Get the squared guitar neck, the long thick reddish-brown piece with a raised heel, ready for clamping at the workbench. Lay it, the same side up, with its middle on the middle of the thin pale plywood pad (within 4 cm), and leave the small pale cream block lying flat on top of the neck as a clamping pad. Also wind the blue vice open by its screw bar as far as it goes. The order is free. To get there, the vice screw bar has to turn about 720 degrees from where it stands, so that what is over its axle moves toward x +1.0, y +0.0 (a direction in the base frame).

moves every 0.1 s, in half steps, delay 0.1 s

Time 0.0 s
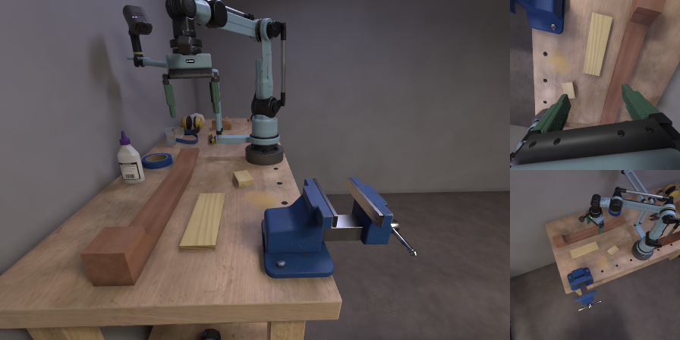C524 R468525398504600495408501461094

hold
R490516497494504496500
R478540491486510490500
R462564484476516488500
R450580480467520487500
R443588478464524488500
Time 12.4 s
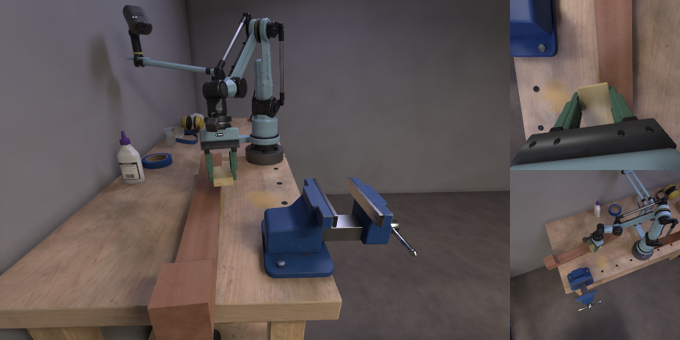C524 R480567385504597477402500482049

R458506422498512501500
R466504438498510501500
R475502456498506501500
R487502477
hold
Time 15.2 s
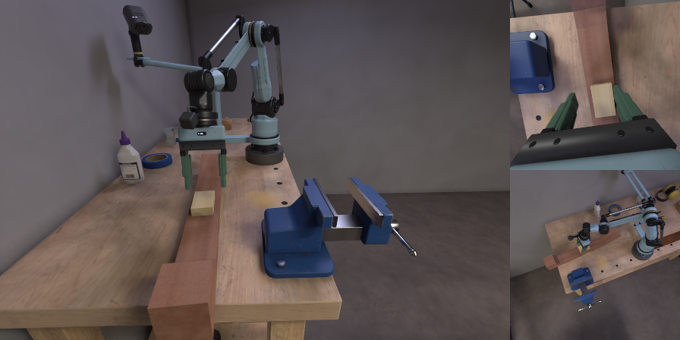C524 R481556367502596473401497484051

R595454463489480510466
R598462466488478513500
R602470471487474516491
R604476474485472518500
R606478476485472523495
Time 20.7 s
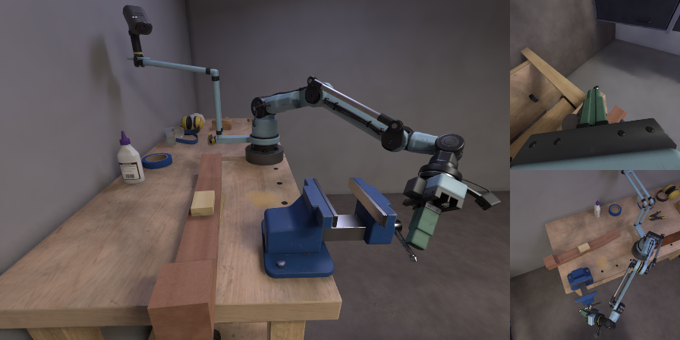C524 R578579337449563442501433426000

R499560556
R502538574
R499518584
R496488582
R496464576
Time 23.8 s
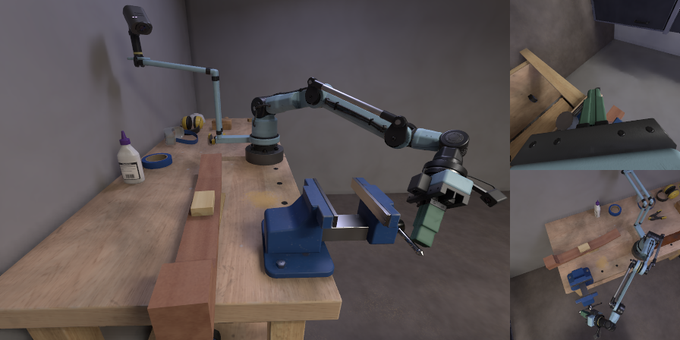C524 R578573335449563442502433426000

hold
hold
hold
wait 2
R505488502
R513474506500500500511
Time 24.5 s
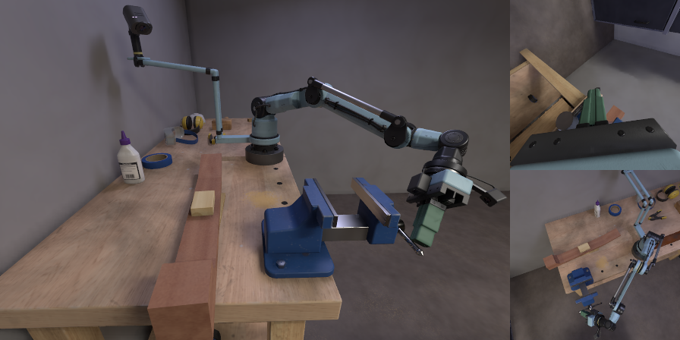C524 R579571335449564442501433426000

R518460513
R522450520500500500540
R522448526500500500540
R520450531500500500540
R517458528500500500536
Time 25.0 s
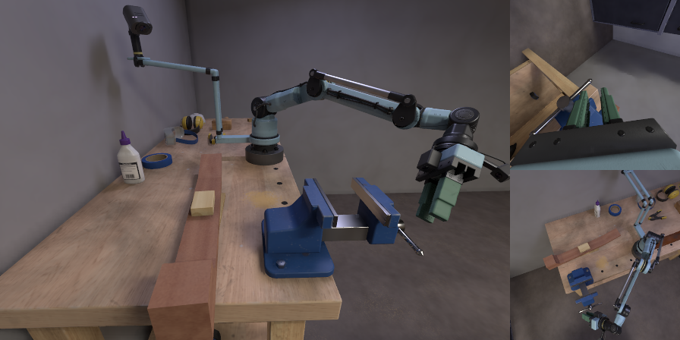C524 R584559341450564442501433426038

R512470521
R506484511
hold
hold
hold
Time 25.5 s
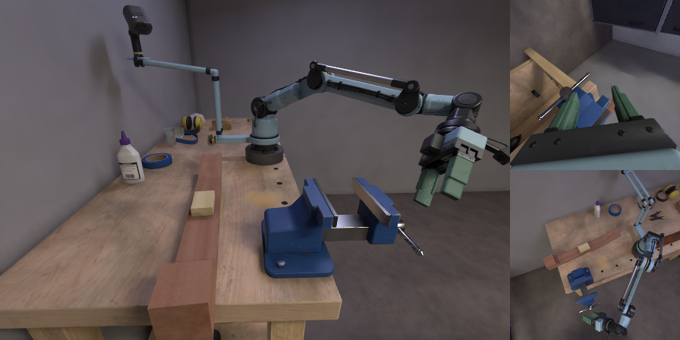C524 R586555344450564442501433426059

R500500500
hold
hold
hold
hold
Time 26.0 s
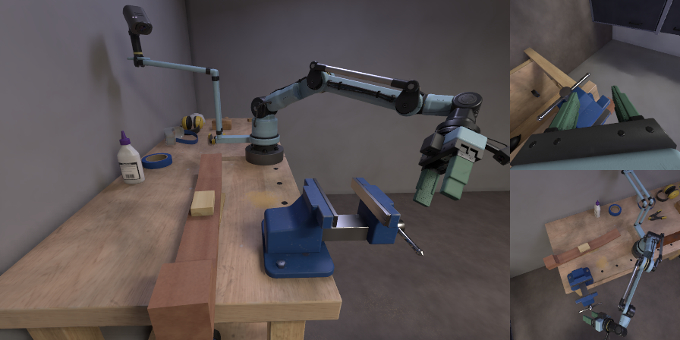C524 R586555344449564442501433426059

hold
hold
hold
hold
hold
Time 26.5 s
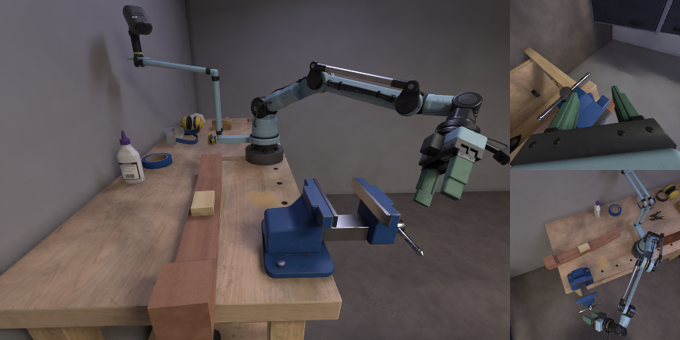C524 R586555344449564442501433426059

done
